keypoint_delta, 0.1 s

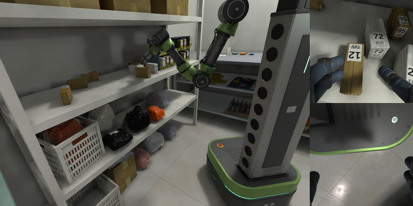R 840 668 916, 0 100 0, -12 0 99, 126, tips 0 -75 146, 12 74 147, -12 74 147. L -69 178 1105, -62 67 40, 54 0 84, 52, tips 0 35 146, 12 -34 147, -12 -34 147. Base. Camera 1114, -2 41 91, 100 6 0

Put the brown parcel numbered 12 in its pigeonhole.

R500500500500500500500500500 L486512489502500504498500495t500500500i500500500m500500500 B500500500
